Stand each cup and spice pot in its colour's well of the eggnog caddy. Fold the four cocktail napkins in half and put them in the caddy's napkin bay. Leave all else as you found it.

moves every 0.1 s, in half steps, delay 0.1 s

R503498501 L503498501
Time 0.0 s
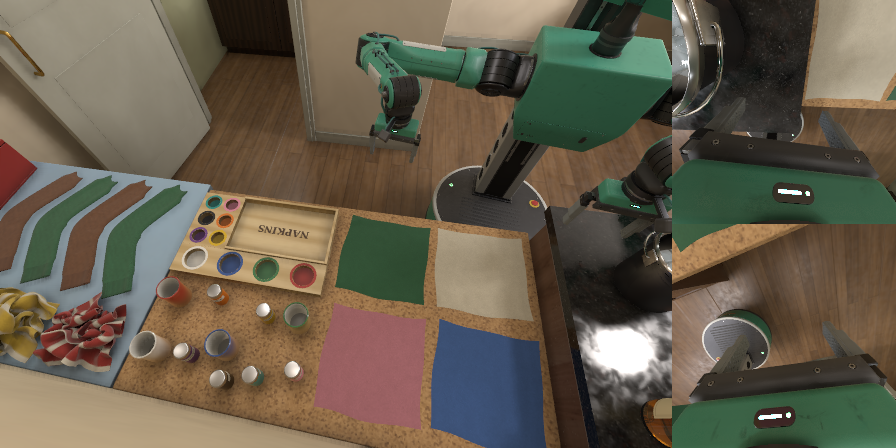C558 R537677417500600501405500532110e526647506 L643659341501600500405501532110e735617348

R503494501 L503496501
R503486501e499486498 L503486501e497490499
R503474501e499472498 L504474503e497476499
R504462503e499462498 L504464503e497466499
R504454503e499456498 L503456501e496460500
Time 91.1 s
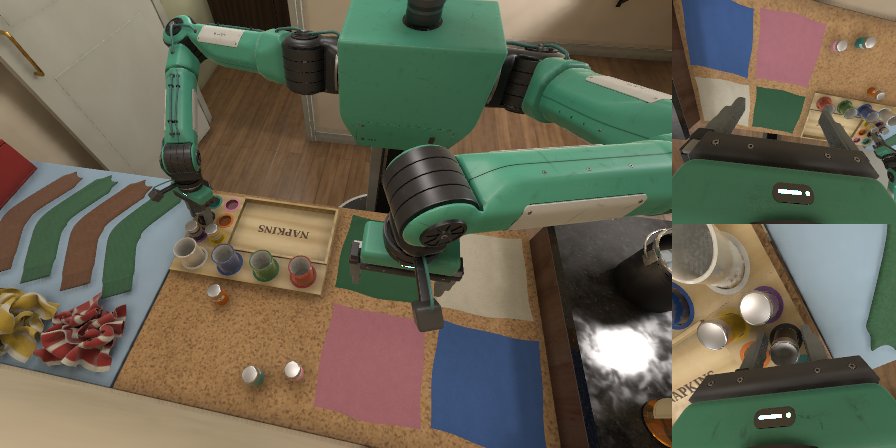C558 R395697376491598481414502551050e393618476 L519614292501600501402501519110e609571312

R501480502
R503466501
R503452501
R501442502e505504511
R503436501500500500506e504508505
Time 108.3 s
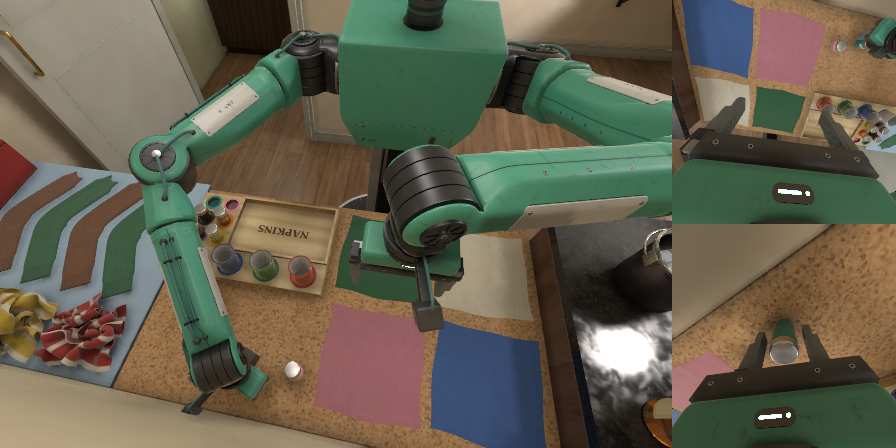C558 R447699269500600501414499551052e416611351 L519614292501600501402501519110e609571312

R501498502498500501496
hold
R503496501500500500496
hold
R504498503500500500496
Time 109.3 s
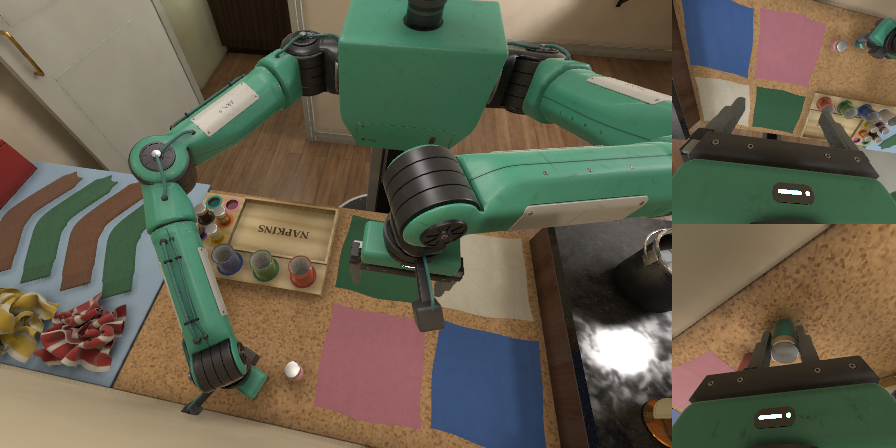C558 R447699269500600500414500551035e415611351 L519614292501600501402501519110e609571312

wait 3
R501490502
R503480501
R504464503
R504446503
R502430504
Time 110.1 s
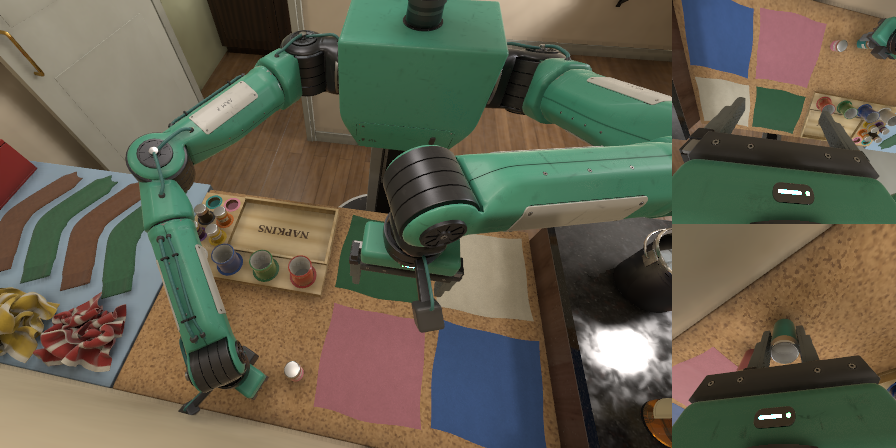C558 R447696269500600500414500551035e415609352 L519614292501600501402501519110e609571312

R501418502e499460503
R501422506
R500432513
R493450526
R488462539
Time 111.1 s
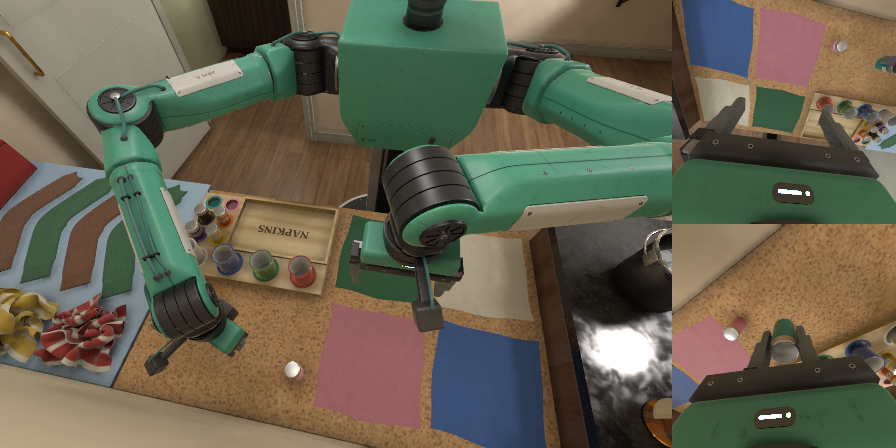C558 R440670286500600500414500551035e400595369 L519614292501600501402501519110e609571312

R469498588
R470496586501500502500e463498571
R470496586e468500571
R471498587e469506577
R469498588
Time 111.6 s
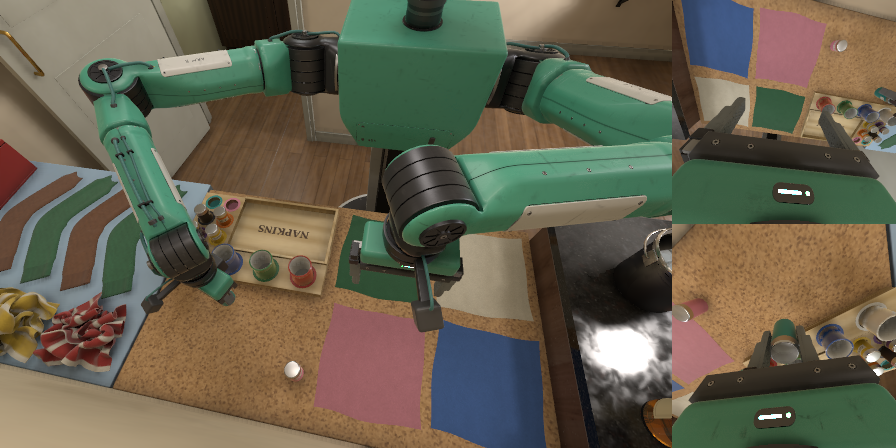C558 R431670310499600500414500551035e388596391 L519614292501600501402501519110e609572312

R469496588
R469498588
R469498588
R469498588
R469498588
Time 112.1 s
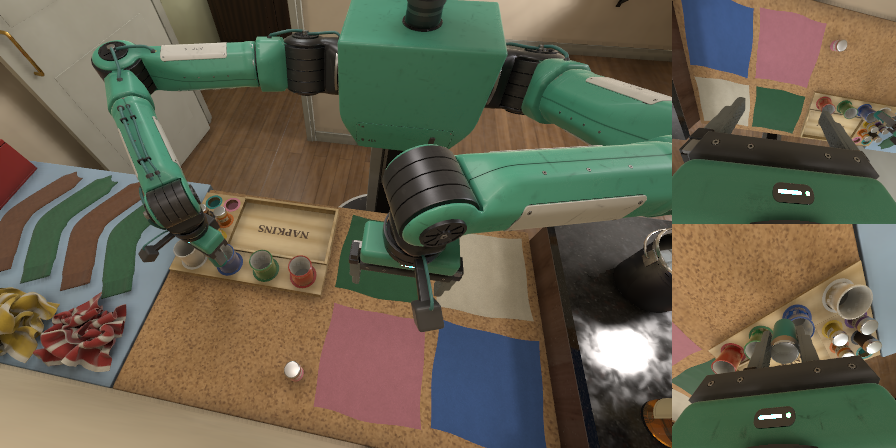C558 R422670334500600500414500551035e381601417 L519614292501600501402501519110e609572312

R469498588
R469498588
R469498588
R469498588
R469498588e528536598
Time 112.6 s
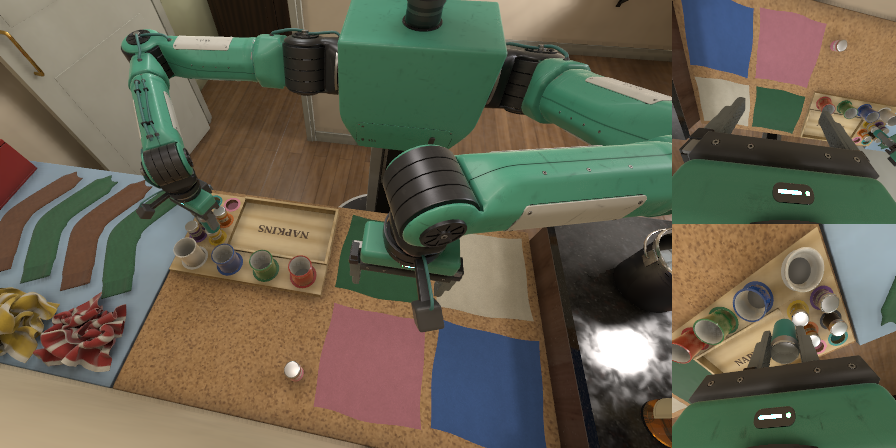C558 R413670358500600500414500551035e381610446 L519614292501600501402501519110e609572312

R469498588e535542599
R471498587e541540593
R473498586e546534585
R474498579e547528577
R479506566e541520562
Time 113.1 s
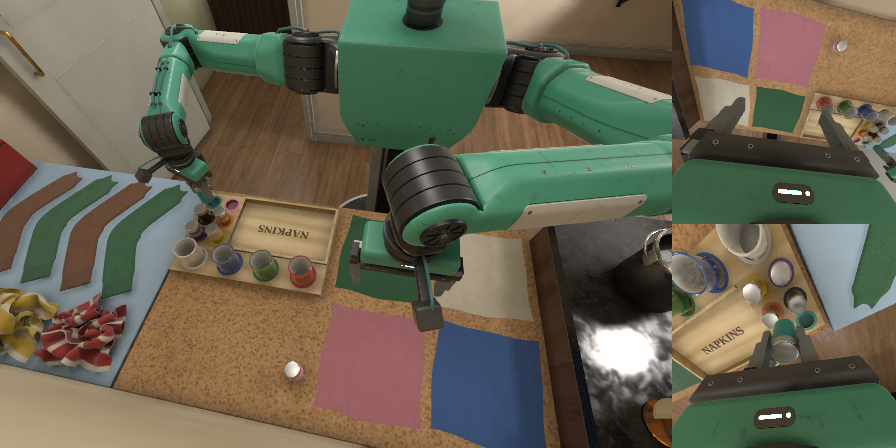C558 R404670382500600500414500551035e392621474 L519614292501600501402501519110e609572312

R484514550e533514544
R491528531e521506530
R494538516501500502500e510500515
R497548508e503496505
R500554504e499498498
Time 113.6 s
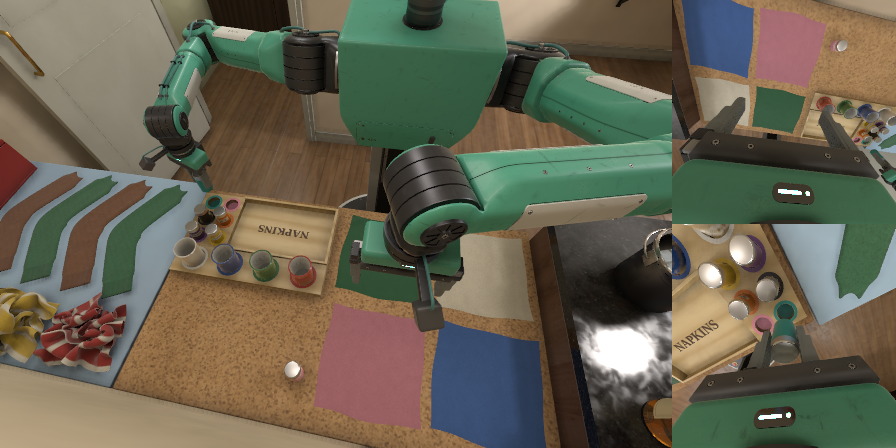C558 R400676393500600500414500551035e400625486 L519614292501600501402501519110e609572312

R503548501e496498497
R503536501e496496495
R501524502e496496497
R501514502e497502495
R503504501
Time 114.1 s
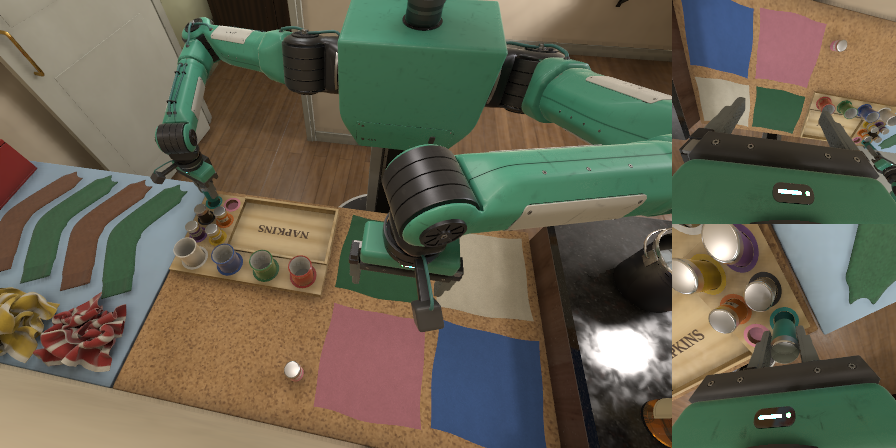C558 R400689393500600500414500551035e400624486 L519614292501600501402501519110e609572312

hold
hold
hold
R503498501
R500502500
R499506498499500498500
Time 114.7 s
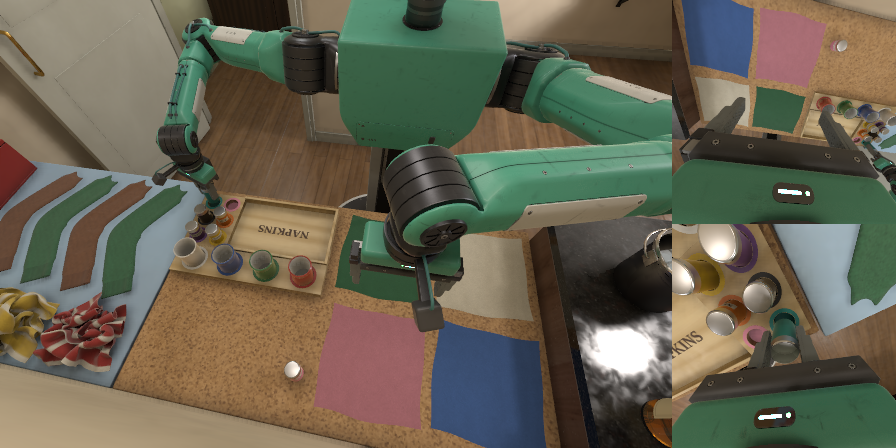C558 R400690393500600500414500551035e400624486 L519614292501600501402501519110e609572312

R499506498
R499506498499500498500
R500506500
R500506500
R503508501
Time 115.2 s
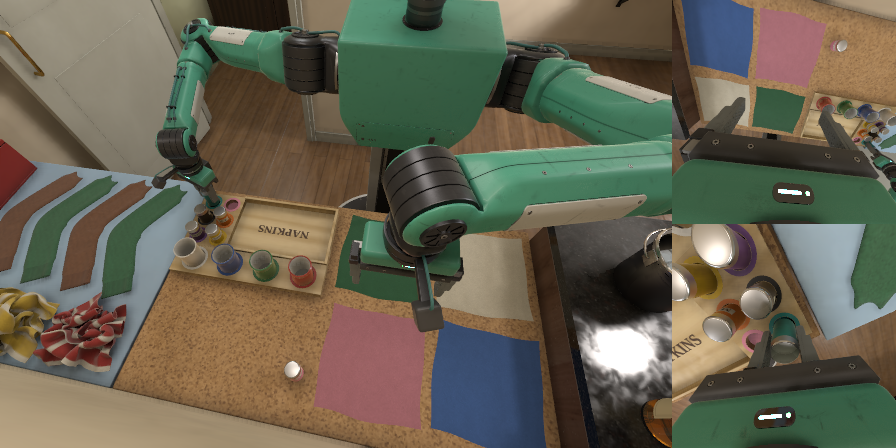C558 R399692393501600500414501551035e400624486 L519614292501600501402501519110e609572312

R503508501
R503506501
R501506502
R501508502
R503508501
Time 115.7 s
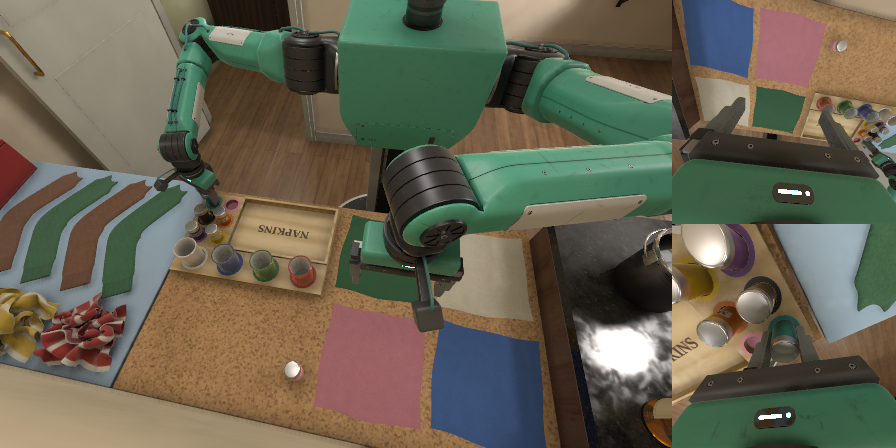C558 R399695393501600499414501551035e399623485 L519614292501600501402501519110e609572312

R503508501
R501506502
R501498502
hold
hold
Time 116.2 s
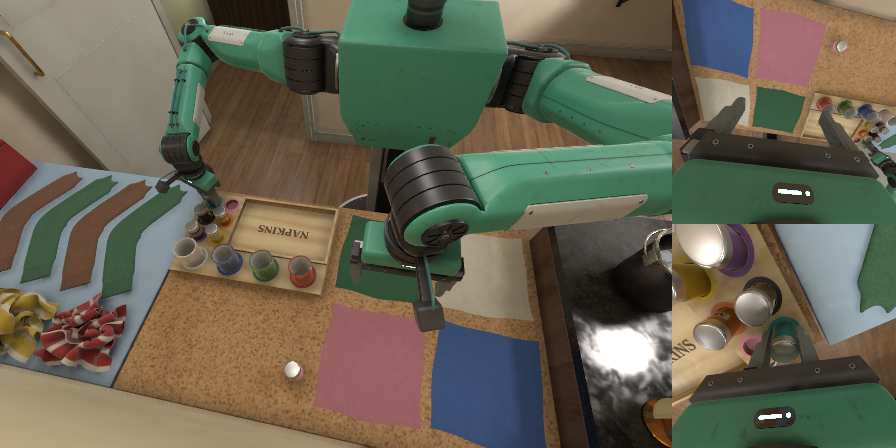C558 R399696392501600499414501551035e399623484 L519614292501600501402501519110e609572312

hold
hold
hold
R504498503500500500515
hold
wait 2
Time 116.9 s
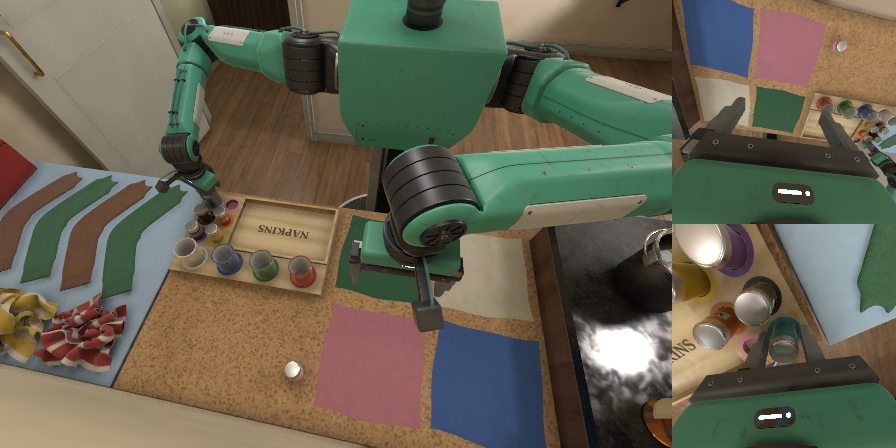C558 R399696393501600500414501551051e399623485 L519614292501600501402501519110e609572312

hold
hold
R501490502
R501478502
R501462502
R503450501e502502499
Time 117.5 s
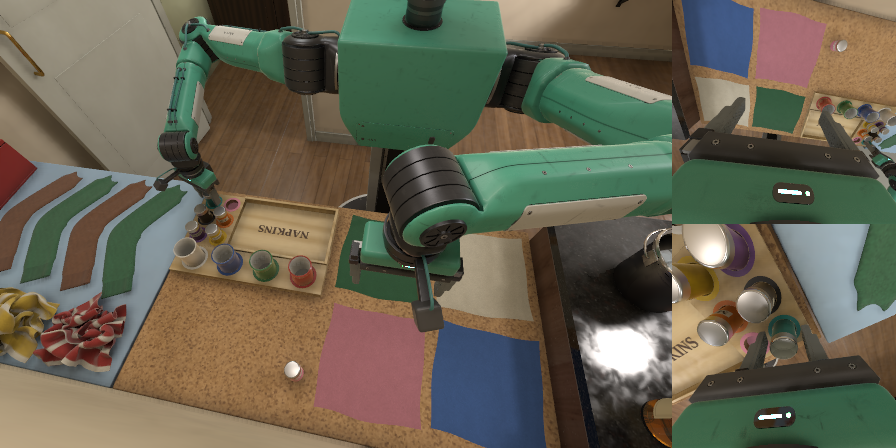C558 R399693393501600500414501551050e399623485 L519614292501600501402501519110e609572312

R503440501e503506501
R502438499500502500506e499502498
R507448492e492500488
R515464480
R523480464500502500500
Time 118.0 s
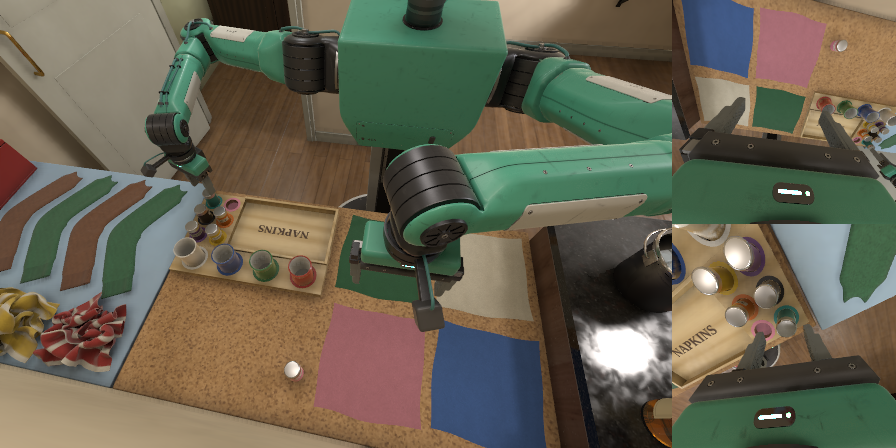C558 R400679391501600499415501552056e399624485 L519614292501600501402501519110e609572312

R531492449500504500500
R539496434500506500500
R544496425500508500500e450476411
R548496421500508500500
R550496420498506501500
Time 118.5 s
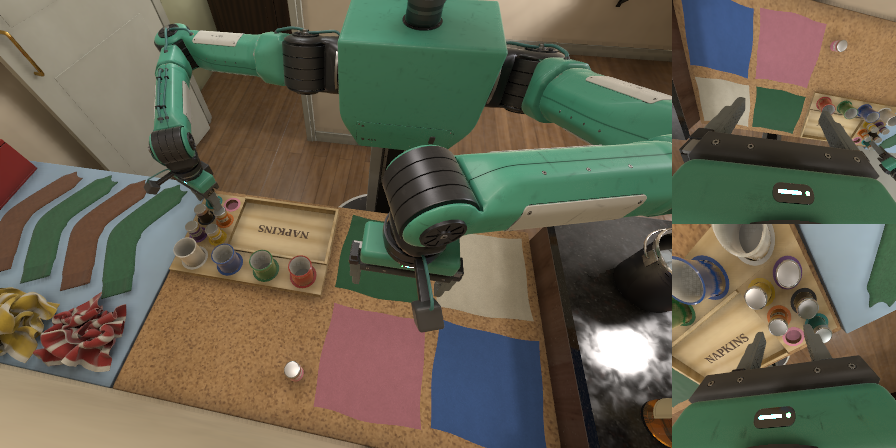C558 R409677374501600500417501556056e389618468 L519614292501600501402501519110e609572312

R550498420497506499500
R550496420499508498500
R548496421500508500500
R548496421498506501500
R548496421497506499500
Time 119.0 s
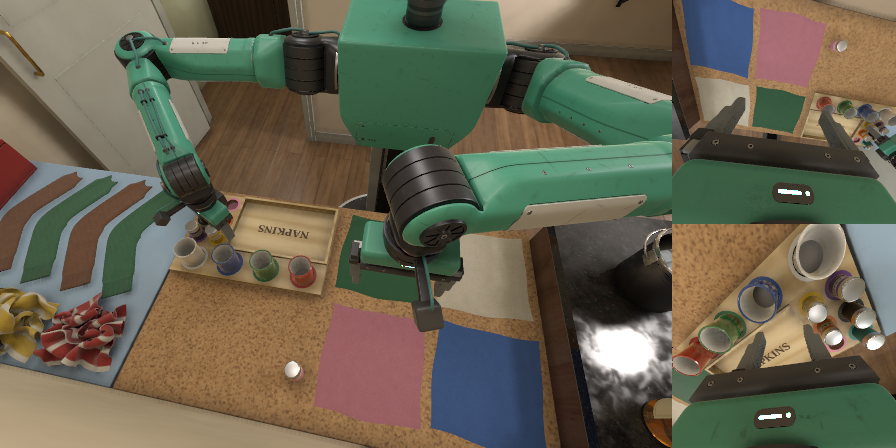C558 R422677352501600500422500562056e380607437 L519614292501600501402501519110e609572312

R550496420499508498500e508462383
R550496420499508498500
R549494418498506501500
R548496421498506501500
R549496423499506498500
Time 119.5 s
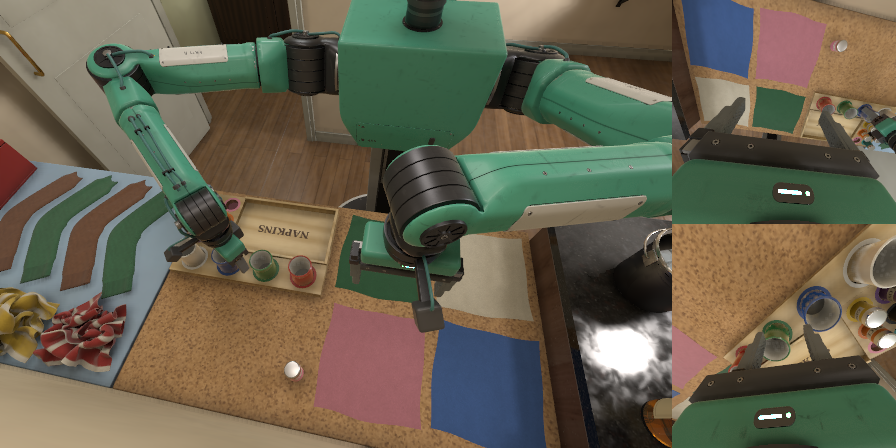C558 R434677332501600500426500567056e382599407 L519614292501600501402501519110e609572312

R549496423499506498500
R548496421498508501500
R548496421498508501500e543488410
R549496423499506498500e547488415
R549496423499506498500
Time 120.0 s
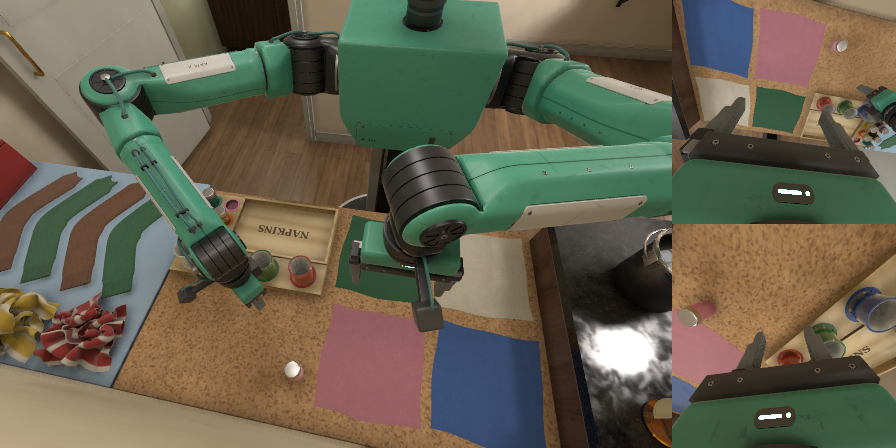C558 R448677308501600500431501572056e392595381 L519614292501600501402501519110e609572312

R549496423500508500500
R548496421498508501500
R547498424498508501500
R546506424500506500500
R545516427500506500500e564516435
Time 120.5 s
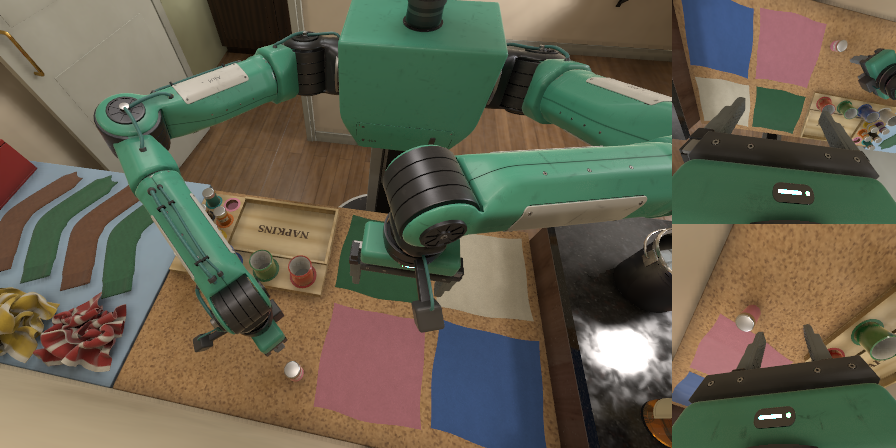C558 R461677285501600500436500577056e407595361 L519614292501600501402501519110e609572312

R539528439497506499500e561520442
R531534454498504501500
R519526471498502501500
R512514483
R505502493
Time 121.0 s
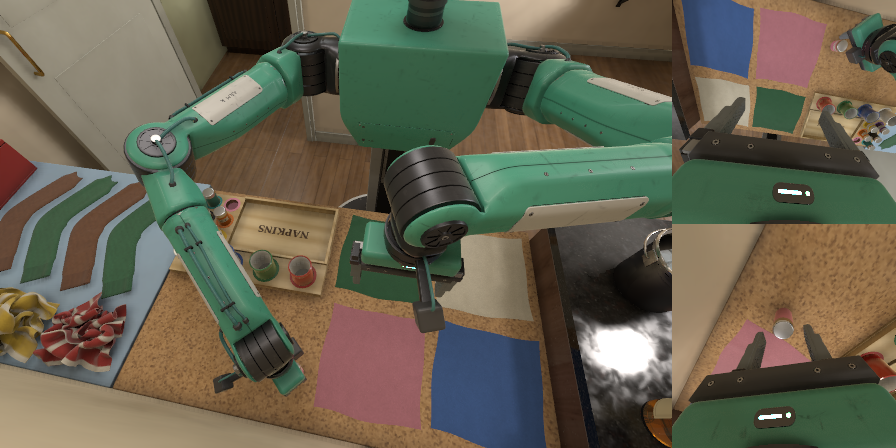C558 R469684271501600500439500579056e421600347 L519614292501600501402501519110e609571312

hold
R501498502500502500500
hold
hold
hold
R502504504
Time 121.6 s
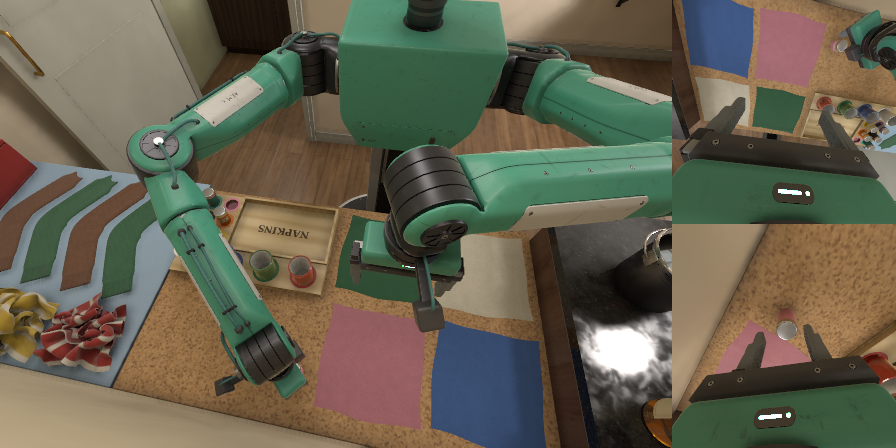C558 R470685271501600500440501580056e422601347 L519614292501600501402501519110e609571312

R500514504
R500530504
R500540504
R502546504499500503500
R502544504
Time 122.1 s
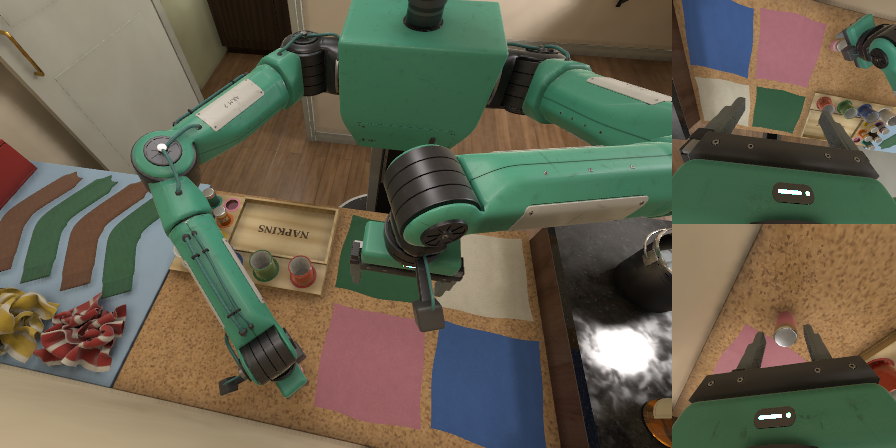C558 R470691271501600500440501580056e422605346 L519614292501600501402501519110e609572312

R502530504
R502518504e509506491
R502506504e510500493
Re506504495
hold
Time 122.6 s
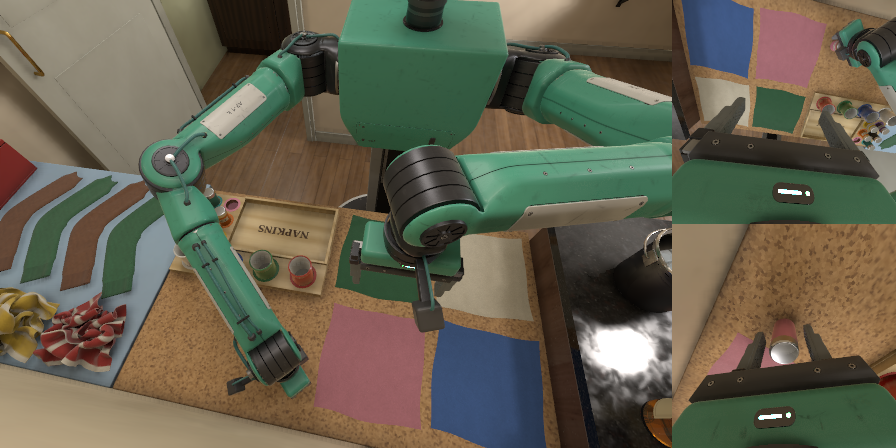C558 R470699272500600500440500580056e423608345 L519614292501600501402501519110e609572312

R501498502500500500496
hold
R501498502500500500496
hold
R501498502501500502496
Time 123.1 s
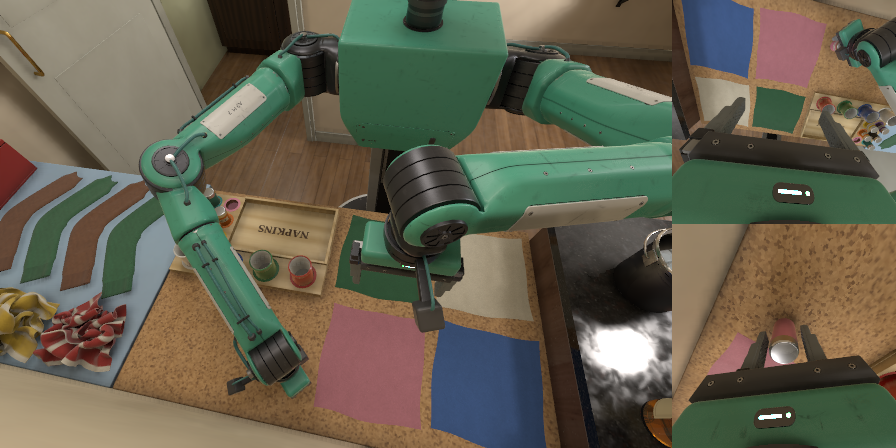C558 R470699272500600500440500580048e423608345 L519614292501600501402501519110e609572312

hold
R501498502500500500496
hold
R501498502500500500496
hold
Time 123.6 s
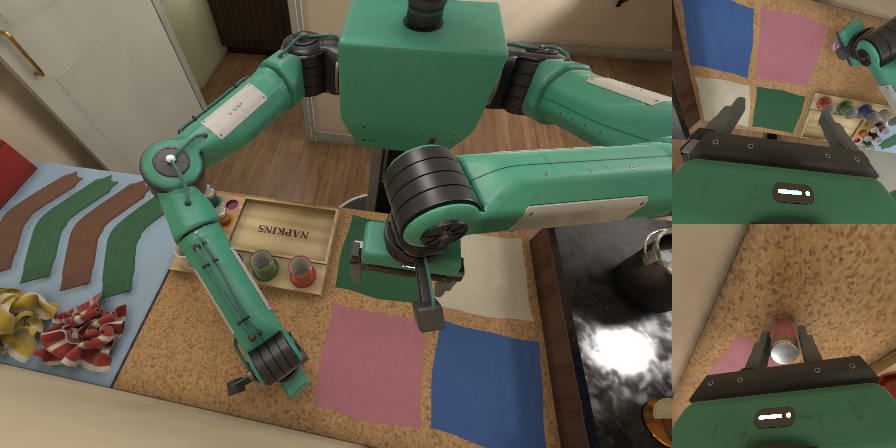C558 R470699272500600500440500580040e424608345 L519614292501600501402501519110e609572312

R502496504500500500496
hold
hold
R501498502
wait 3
R501488502
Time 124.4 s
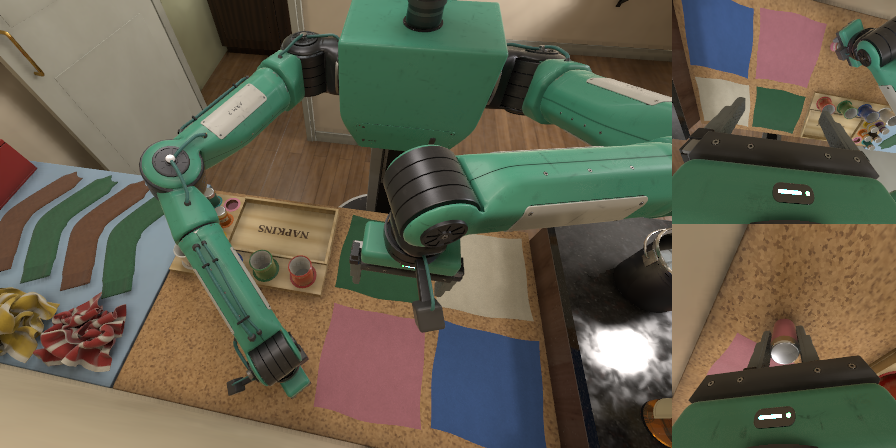C558 R470699272500600500440499580036e423608345 L519614292501600501402501519110e609572312

R501478502
R501462502
R503444501
R503426501
R503418505e496458506
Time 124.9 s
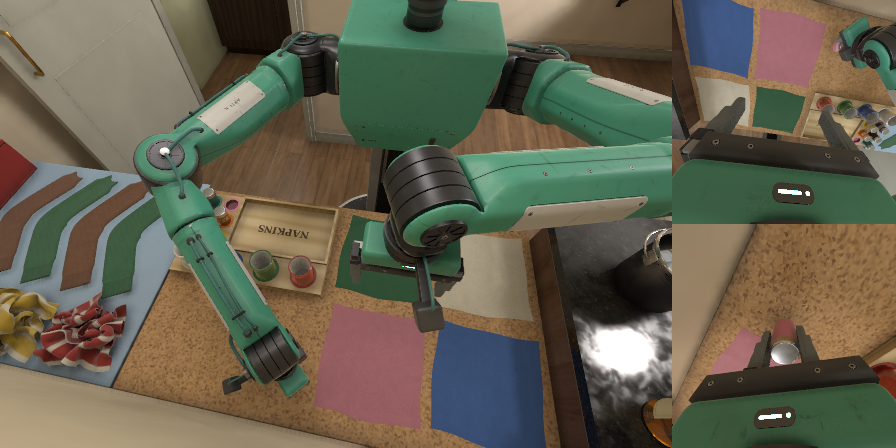C558 R469693272500600500440500580036e422604346 L519614292501600501402501519110e609572312

R498420510
R494434516
R488454530
R482470545
R473484564
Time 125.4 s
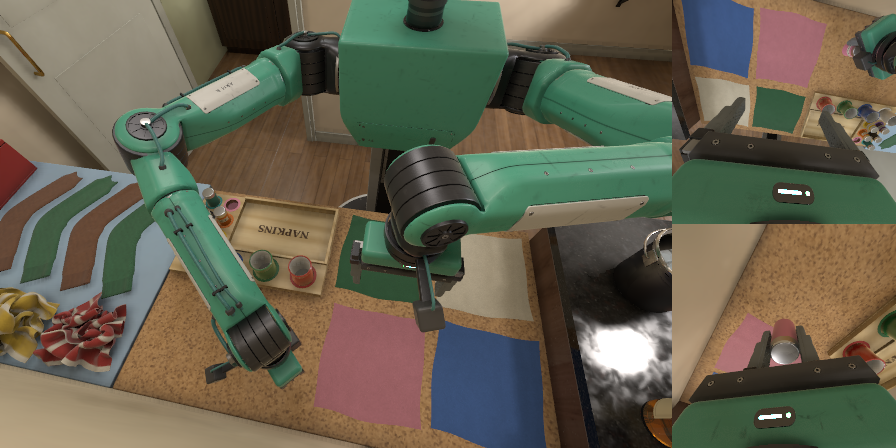C558 R468673275500600500440499580036e418594351 L519614292501600501402501519110e609572312

R467494578e448488552
R463498585500500500500
R461498585
R461498588
R461498588
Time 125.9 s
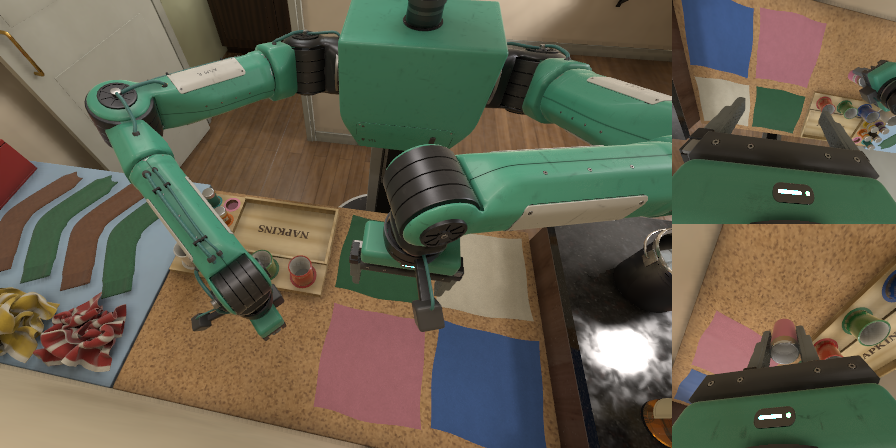C558 R459671296500600500440500580036e402592366 L519614292501600501402501519110e609571312

R462498587e454500574
R461500588e457502576
R462498587e461504579
R462498587501500502500
R462498587
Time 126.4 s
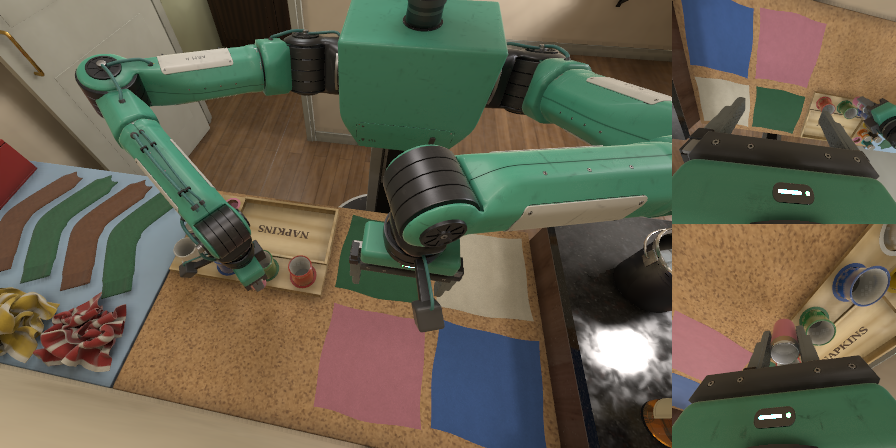C558 R447671320500600500440500580036e389592389 L519614292501600501402501519110e609572312

R462498587
R462498587
R461498588
R461498590
R462498587
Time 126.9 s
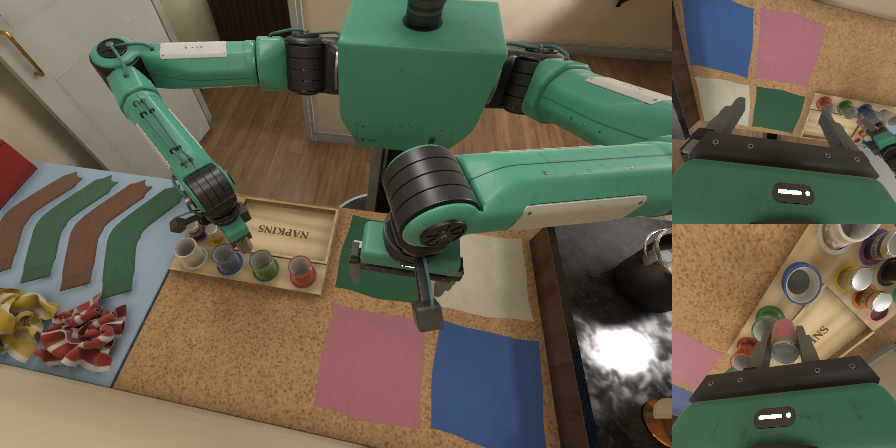C558 R436671344500600500440500580036e381600417 L519614292501600501402501519110e609572312

R462498587
R462498587
R461498590
R461498590e533554618
R462500587e542556613
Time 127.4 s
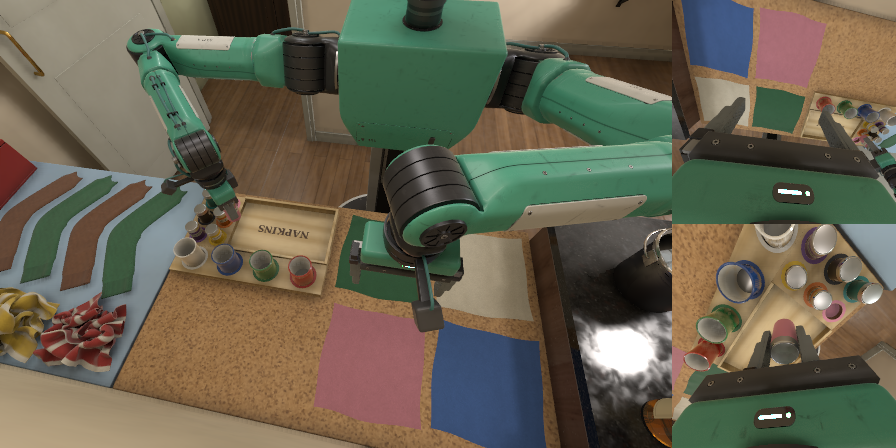C558 R425671368500600499440501580036e382612451 L519614292501600501402501519110e609572312

R464500582e548550603
R471504572e547538584
R477510558e541524567
R485524538e528510540
R491536522501502502500e517508521
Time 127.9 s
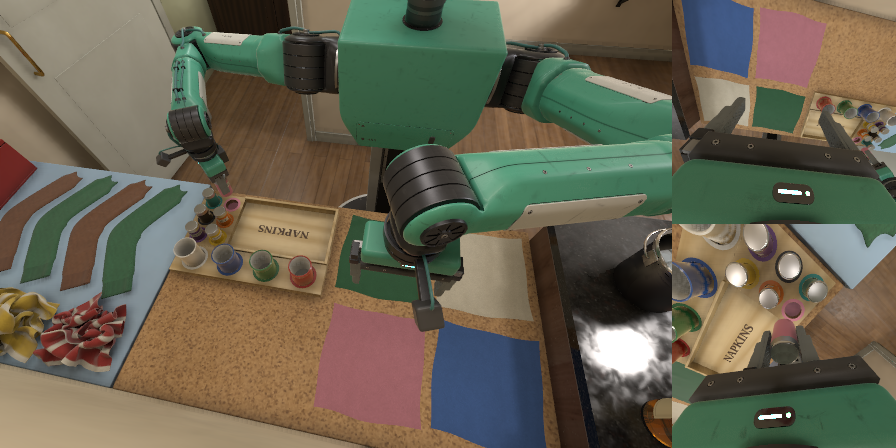C558 R416673388500600499440501580036e395625479 L519614292501600501402501519110e609572312

R496548511e507502505
R499554503e499494498
R501550502e497496495
R501538502500498500500
R503526501
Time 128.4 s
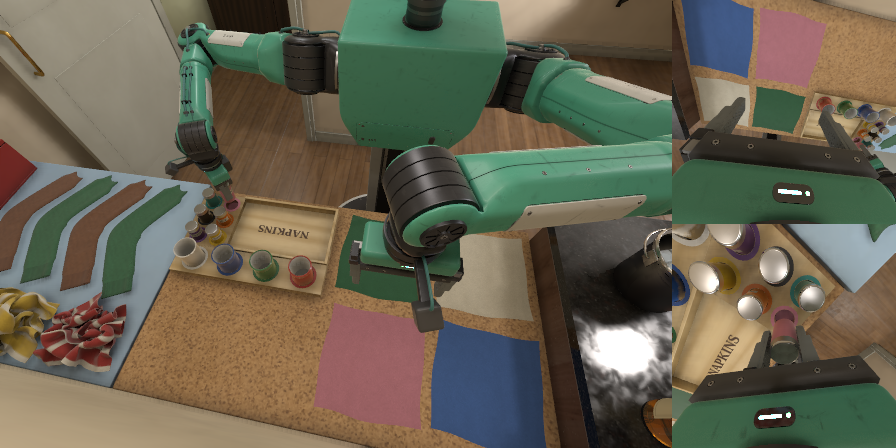C558 R414686391500600500440500580036e398625482 L519614292501600501402501519110e609572312

R503514501
R503504501
hold
hold
R501498502
R501500502
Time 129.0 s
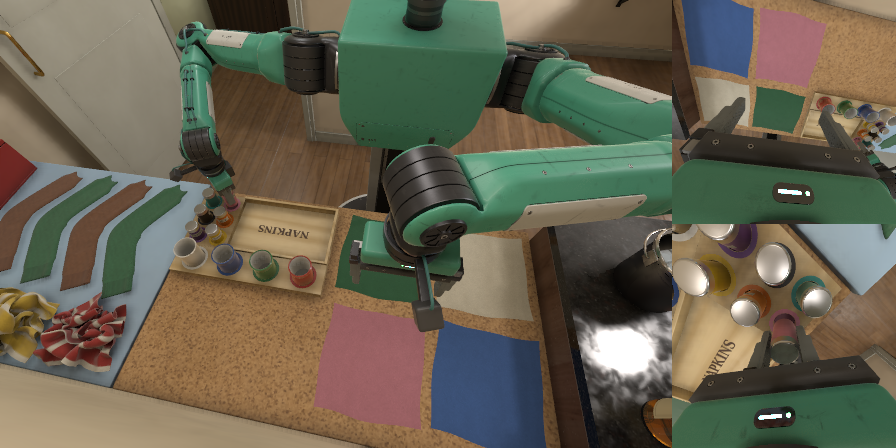C558 R414690391500600500440500580036e397625482 L519614292501600501402501519110e609572312

R498502501
R498504501499500498500
R500504500
R500504500
R501506502
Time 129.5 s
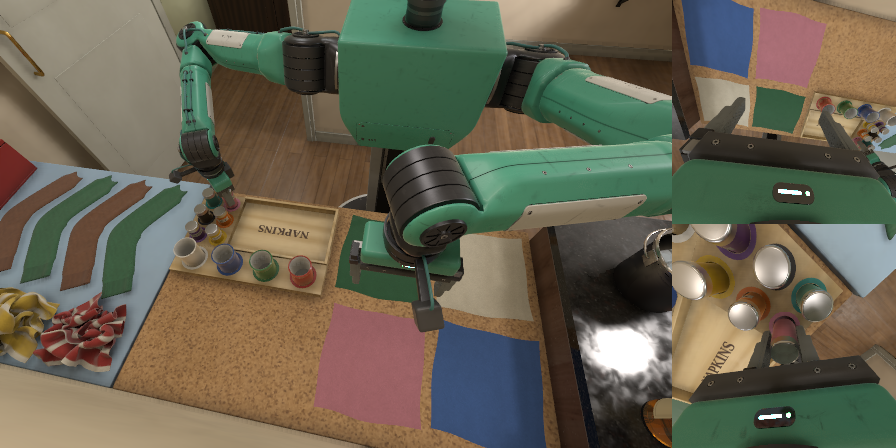C558 R414692390501600500440501580036e397625482 L519614292501600501402501519110e609572312

R501508502
R503508501e494490492
R503506501e491482491
R501506502e491482491
R503508501
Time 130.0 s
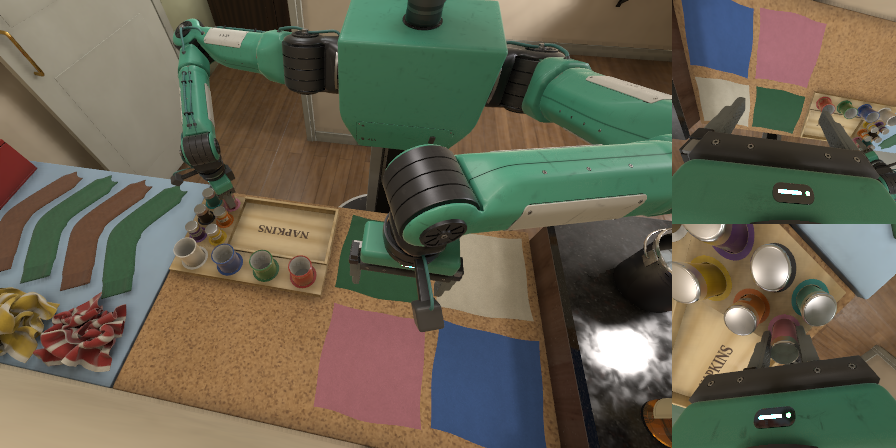C558 R414694390501600500440501580036e396622481 L519614292501600501402501519110e609572312

R503508501
R503506501
R501506502e492484488
R501504502e494488492
R501498502e501508502
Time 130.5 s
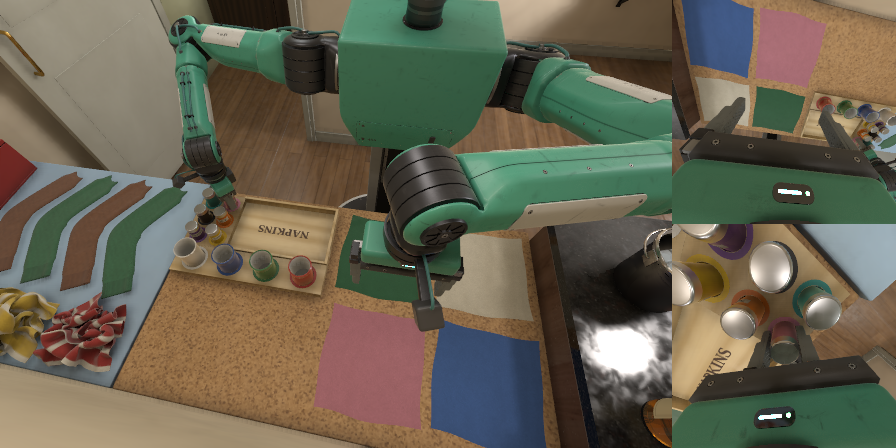C558 R414697390501600500440501580036e395620479 L519614292501600501402501519110e609572312

hold
hold
hold
hold
hold
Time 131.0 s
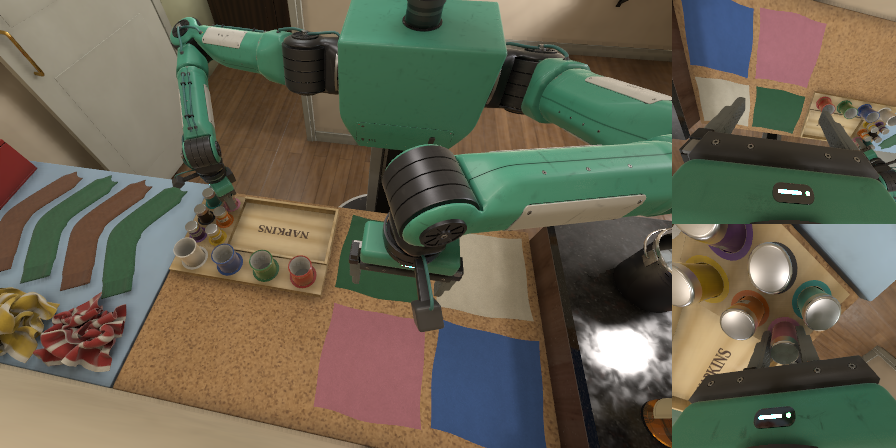C558 R414697390501600500440501580036e395621480 L519614292501600501402501519110e609572312

R503498501500500500514
hold
hold
hold
R502494504
R502486504
